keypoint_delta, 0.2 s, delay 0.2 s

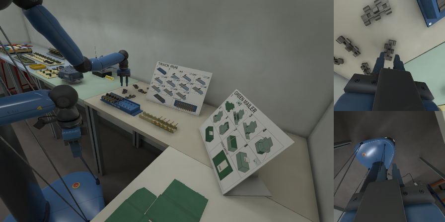R -293 459 454, 0 100 0, 44 0 -90, 18. L -293 481 1226, 1 100 0, -99 1 -11, 28. Base. Camera 547, 5 49 87, 100 -9 0

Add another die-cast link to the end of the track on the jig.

R500500499 L502511506499499498499500499 B500500500
